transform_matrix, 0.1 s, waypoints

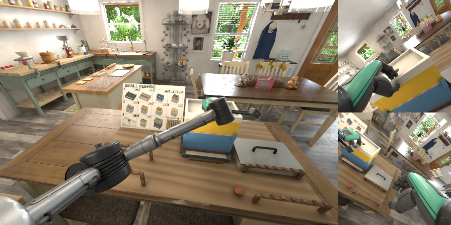R 366 -405 1350, 0 0 -100, 100 -1 0, 34, tips 15 22 124, 21 72 125, 4 72 125, -13 72 122, -27 74 109. L 608 -96 1173, 42 -1 -91, -91 1 -42, 8, tips 15 -36 124, 23 -58 126, 5 -58 126, -10 -43 56, -22 -42 51. Base. Head 9 32. Camera 91 14 1503, 83 14 -53, 16 -99 0
right matrix: 0.006 1.000 -0.001 0.366 1.000 -0.006 0.003 -0.405 0.003 -0.001 -1.000 1.350; gripper: 0.034; thumb: 0.015 0.022 0.124; index: 0.021 0.072 0.125; middle: 0.004 0.072 0.125; ring: -0.013 0.072 0.122; little: -0.027 0.074 0.109
left matrix: -0.010 -0.905 0.424 0.608 -1.000 0.006 -0.011 -0.096 0.007 -0.424 -0.905 1.173; gripper: 0.008; thumb: 0.015 -0.036 0.124; index: 0.023 -0.058 0.126; middle: 0.005 -0.058 0.126; ring: -0.010 -0.043 0.056; little: -0.022 -0.042 0.051
base: 0.000 0.000 0.000
head: 0.161 0.558

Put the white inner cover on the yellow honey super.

right middle: 0.004 0.071 0.125; ring: -0.013 0.071 0.122
left matrix: -0.002 -0.906 0.424 0.608 -1.000 -0.001 -0.006 -0.096 0.005 -0.424 -0.906 1.173; gripper: 0.011; thumb: 0.015 -0.033 0.124; index: 0.023 -0.059 0.126; middle: 0.005 -0.060 0.127
head: 0.169 0.558
